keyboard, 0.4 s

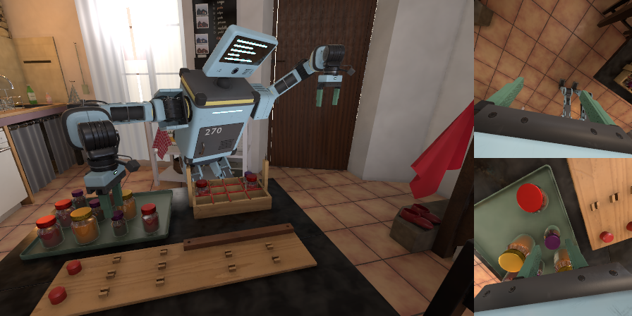R -349 329 519, -1 100 0, 5 1 -100, 48. L 419 93 1022, 0 100 0, -84 0 -55, 110. Base. Camera 1172, 0 33 94, 100 1 0

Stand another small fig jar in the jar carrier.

R> d2 f8
